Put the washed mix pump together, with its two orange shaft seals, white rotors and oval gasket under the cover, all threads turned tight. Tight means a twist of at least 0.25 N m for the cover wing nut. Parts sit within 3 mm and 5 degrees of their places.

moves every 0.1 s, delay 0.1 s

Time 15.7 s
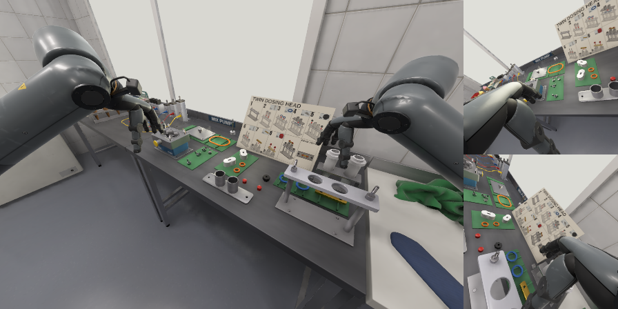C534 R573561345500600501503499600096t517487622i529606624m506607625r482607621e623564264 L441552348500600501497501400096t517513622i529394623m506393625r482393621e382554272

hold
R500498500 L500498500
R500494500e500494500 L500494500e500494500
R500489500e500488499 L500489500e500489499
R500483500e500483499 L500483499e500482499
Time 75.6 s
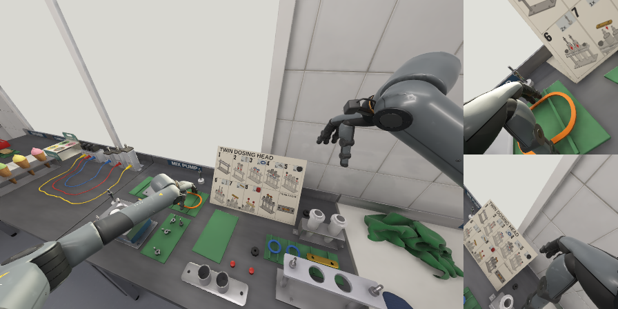C534 R573560345500600500503500600096t517487622i529606623m506607625r482607621e623563264 L445659386501600502466502406096t517512622i529395623m506394625r487460567e401595281

Li499508501m500504500
Lt500499501i500501501m500505500
hold
Lt501498501i500503501m500499500
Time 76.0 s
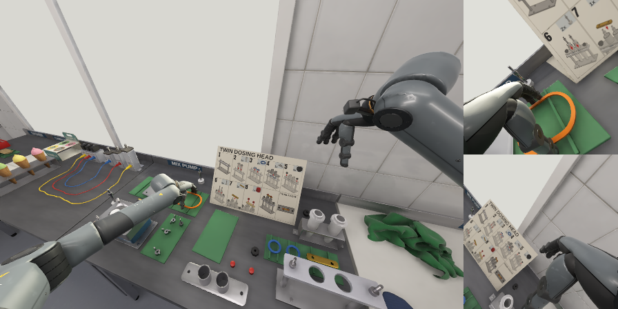C534 R573560345500600500503500600096t517487622i529606623m506607625r482607621e623563264 L445659386501600502466502406091t516506623i528400624m506399625r487460567e401595281

Lt501492501i500505500m500500501r500500499
Lt501490501i500506500m500502500r500500497
L499496500i500505501
L497486499r500500497
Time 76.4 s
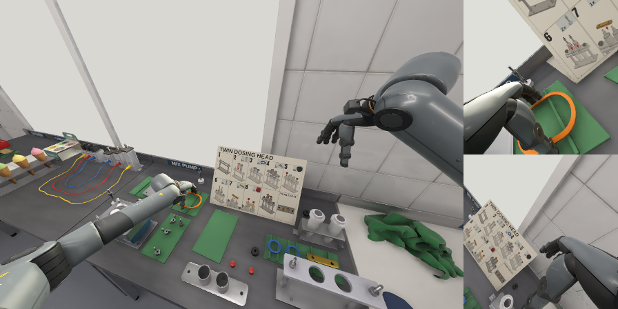C534 R573560345500600500503500600096t517487622i529606623m506607625r482607621e623563264 L445659386501600502466502406090t517506623i528400624m506399625r487460566e401595281

L490474497i500506501r500500497
L480466494t500492501r500500497
L470462491
L464461488t500492502r500499497
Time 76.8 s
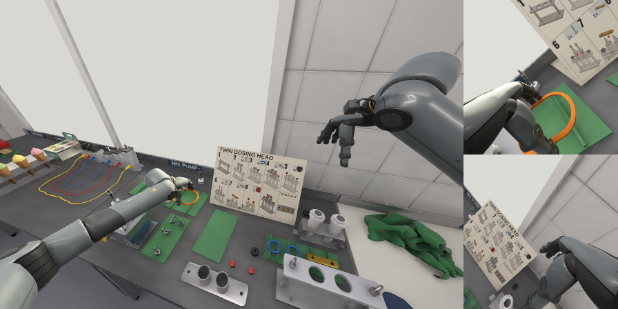C534 R573560345500600500503500600096t517487622i529606623m506607625r482607621e623563264 L440649385501600502466502406090t517506623i528400624m506399625r487460562e395590279

L460463486499499500500
L458466484
L457467482499499500500r500499499
L457471480
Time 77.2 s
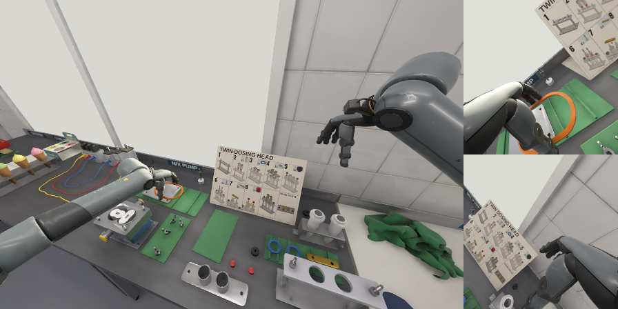C534 R573560345500600500503500600096t517487622i529606623m506607625r482607621e623563264 L423633379501600502467502406090t516506623i528401624m506399625r487459559e385579270

L455475476500499500500
L456480472500498500500
L457486468e486459467
L460495463499499500500
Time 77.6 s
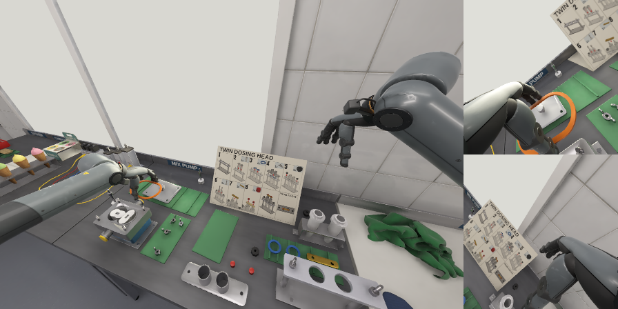C534 R573560345500600500503500600096t517487622i529606623m506607625r482607621e623563264 L405623369501600502469502405090t516506624i528401624m506399625r487458558e376566257

L466505461
L476517464499499500500
L485524472
L493525483
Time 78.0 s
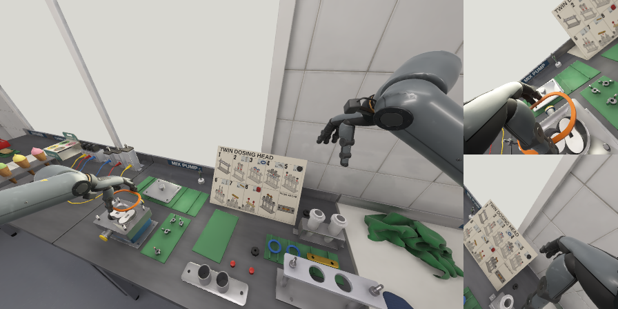C534 R573560345500600500503500600096t517487622i529606623m506607625r482607621e623563264 L390624353500600502470502405090t516506624i528401624m506399625r487458558e375547245

L498520493
L500511498
hold
hold
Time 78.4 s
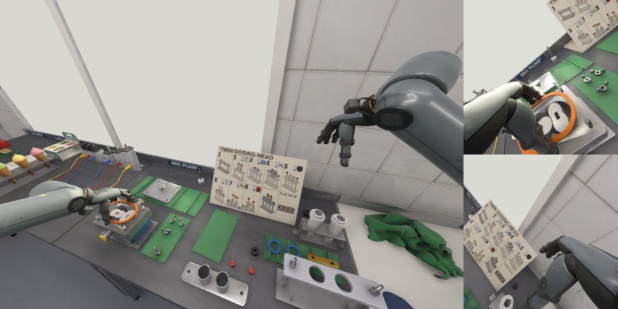C534 R573560345500600500503500600096t517487622i529606623m506607625r482607621e623563264 L389633348501600501470501405090t516506624i528401624m506399625r487458558e375547244

L500499500
L500501500
L500506500499499500500
L500509499498498501500
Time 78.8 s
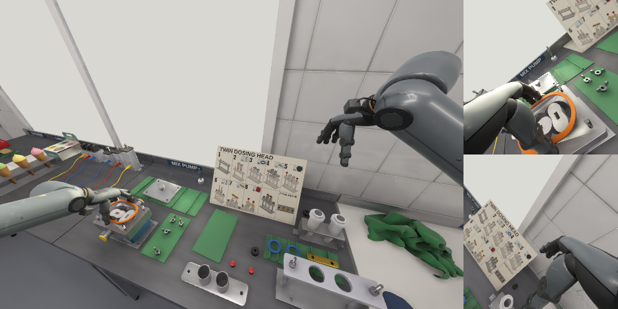C534 R573560345500600501503499600096t517487622i529606623m506607625r482607621e623563264 L388633348501600501470501405090t516506624i528401624m506399625r487458558e374548244

L500508499
L500505499499500500500
L500502500
hold
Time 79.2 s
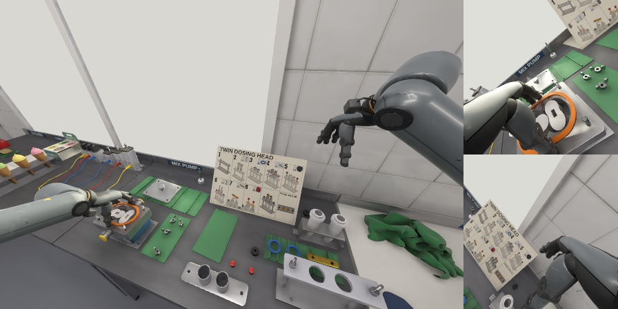C534 R573560345500600500503500600096t517487622i529606623m506607625r482607621e623563264 L388636348500600499472499404090t516506624i528401624m506399624r487458558e374550244

hold
L500502500
L500503500
hold
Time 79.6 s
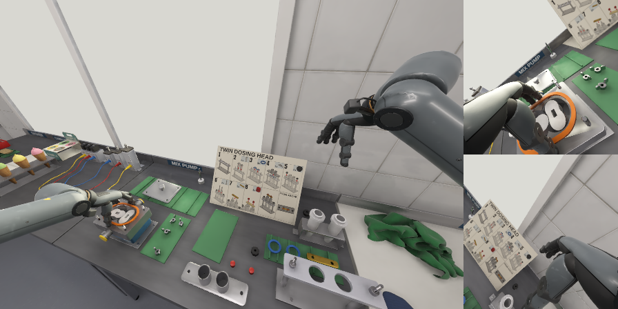C534 R573560345500600501503499600096t517487622i529606623m506607625r482607621e623563264 L388636348500600499472500404090t516506624i528401624m506399624r487458558e374551244

hold
L500500501500500500500t501493501
hold
hold
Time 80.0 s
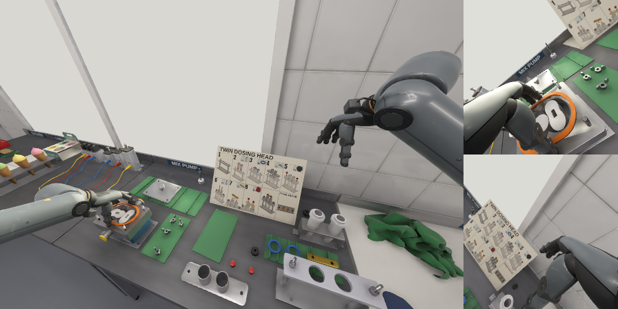C534 R573560345500600501503499600096t517487622i529606623m506607625r482607621e623563264 L388636348500600500472500404090t516506623i528401624m506399624r487458558e374551244

hold
hold
L500501499t501495501i500503501
L500502499499500500500t500499500i500501500m500501500
Lt500501500i500499500m500499500
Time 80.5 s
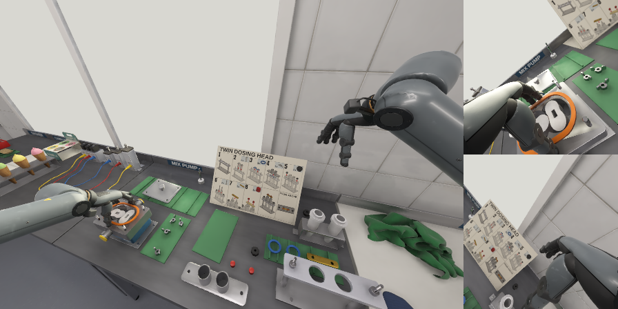C534 R573560345500600500503499600096t517487622i529606623m506607625r482607621e623563264 L388636348500600500472500404090t517506623i528400624m506399624r487458558e374551244

L501503499t500502500i500499500m500499500
Lt500502500i500498500m500498500
Lt500502500i500497500m500497500
L500502499t500504499i500497500m500493500r500501502
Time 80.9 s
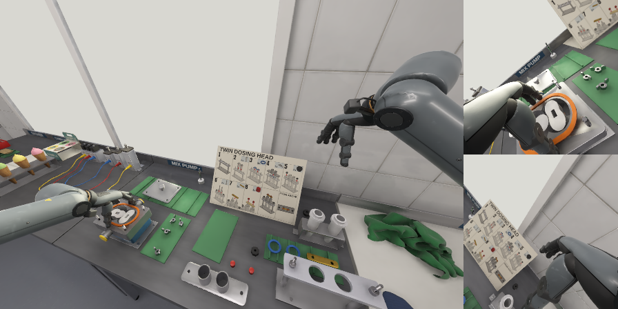C534 R573560345500600501503499600096t517487622i529606623m506607625r482607621e623563264 L389636348500600500472500404094t516509623i529399624m506398624r487458558e374551245

Li500498500r500501505
Lt501501500i500498500m500493501r500501506
Li500499500r500501505
L500498501m500500501r500500503
